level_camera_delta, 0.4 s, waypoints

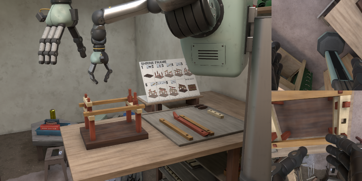R -190 253 1268, -2 100 0, -94 -2 -34, 34, tips 0 -27 145, 23 25 147, 0 25 147, -23 25 147. L -211 74 756, 0 100 0, 48 0 88, 126, tips 0 76 145, 23 -74 147, 0 -74 147, -23 -74 147. Base. Camera 559, -1 24 97, 100 3 0

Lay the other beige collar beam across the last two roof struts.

R613474588500499499499t500500500i500500500m500501500r500500500 L500500500 B500500500
